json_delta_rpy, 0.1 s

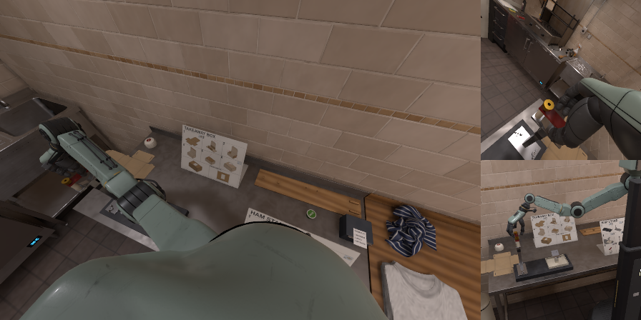R 152 797 353, -4 4 -100, -30 95 5, 39, tips 20 26 149, 31 86 150, 7 83 149, -13 49 79. Base. Head 24 53. Camera 105 29 913, 55 25 -80, 41 -91 0

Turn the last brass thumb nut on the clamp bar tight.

{"arm": {"position": {"x": -18.8, "y": -4.3, "z": 0.1}, "index": {"index_x": 0.8, "index_y": 1.2, "index_z": 0.1}}}
